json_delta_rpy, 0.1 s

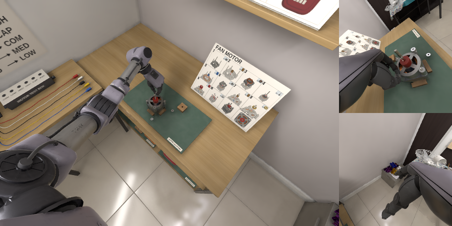R 402 -362 246, 31 13 -94, 38 -92 0, 96, tips 15 -12 123, 26 105 124, 5 106 125, -16 106 122, -40 102 103. L 522 444 102, 1 0 -100, -21 98 0, 0, tips 16 -38 123, 21 -57 124, 5 -44 64, -12 -41 57, -27 -39 52. Base. Head 43 63. Camera 206 43 833, 33 31 -89, 68 -73 0

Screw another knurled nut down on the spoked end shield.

{"left": {"position": {"x": -0.1, "y": -0.6, "z": 0.1}, "rotation": {"roll": 0.0, "pitch": -0.1, "yaw": -1.0}, "middle": {"middle_x": 0.0, "middle_y": -1.0, "middle_z": 0.2}}}
